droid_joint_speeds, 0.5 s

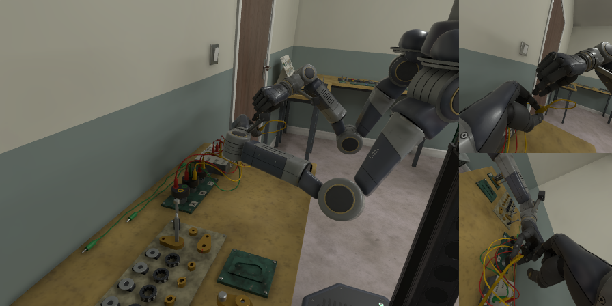R joints 8 28 -14 107 46 -80 -64, 521 -47 1032, 57 19 -80, 14 93 33, 8, tips 15 30 124, 15 63 125, 6 44 74, -10 40 66, -22 39 60. L joints 29 40 -51 68 112 -65 -33, 512 -25 994, -34 -82 -46, -70 54 -45, 0, tips 16 -36 124, 16 -57 125, 7 -45 63, -10 -43 56, -22 -42 51. Torso joints 603. Base. Camera 295 929 1333, 28 -87 -40, -94 -33 6

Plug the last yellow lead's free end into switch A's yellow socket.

[0.03, -0.02, 0.02, 0.03, 0.03, -0.02, -0.02, 0.92, 0.000, 0.000, 0.000, 0.000, 0.000, 0.000, 0.000, 0.000, 0.000, 0.000, 0.000, 0.000, 0.000, 0.000, 0.000, 0.00, -0.01, -0.02, 0.05, -0.03, 0.03, 0.03, 1.00, 0.000, 0.000, 0.000, 0.000, 0.000, 0.000, 0.000, 0.000, 0.000, 0.000, 0.000, 0.000, 0.000, 0.000, 0.000, 0.000, 0.105, 0.212, -0.002]
